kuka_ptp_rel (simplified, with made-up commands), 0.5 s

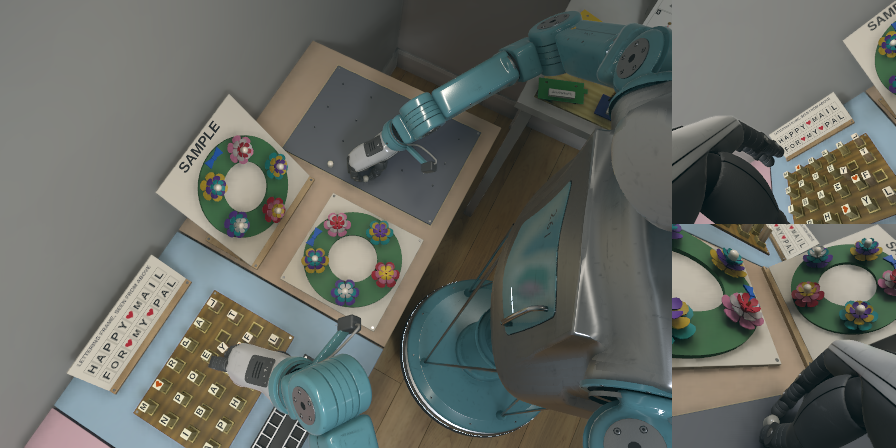R joints 20 46 -48 104 28 -46 25, 429 -213 15, 0 0 -100, 91 42 0, 2, tips 15 34 125, 16 59 125, 6 44 72. L joints 64 57 -51 124 52 -90 55, 473 250 303, 0 0 -100, -100 0 0, 96, tips 15 12 123, 21 -106 124, 4 -106 125. Torso joints 390. Base. Camera 344 286 1092, 11 -33 -94, -97 -25 -2

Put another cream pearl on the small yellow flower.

R: PTP_REL {A1 1.18, A2 -0.16, A3 0.10, A4 10.32, A5 -3.19, A6 -10.50, A7 6.48}
R: GRIP(0.0)
L: PTP_REL {A1 0.01, A2 0.05, A3 0.04, A4 0.03, A5 0.05, A6 0.00, A7 -0.01}
